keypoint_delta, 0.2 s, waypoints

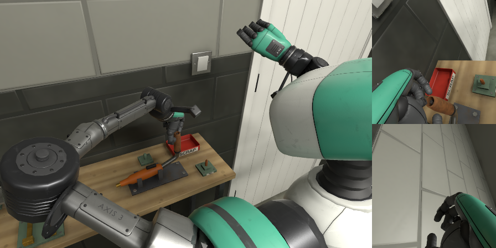R 180 169 733, -35 -12 93, -80 -48 -37, 12, tips 17 28 107, 18 66 108, 6 43 75, -10 40 66, -21 39 60. L -27 483 631, 0 100 0, -31 0 -95, 23, tips 17 -20 106, 17 -73 108, 6 -43 74, -10 -40 67, -21 -39 60. Base. Camera 639, 1 56 83, 100 -1 0

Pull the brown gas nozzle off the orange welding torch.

R500500500504502501497498498t500500500i499500500m500500499r500500500l500500500 L500503500498501496501501505t500499500i500500500m500500500r499500500l500500499 B500500500
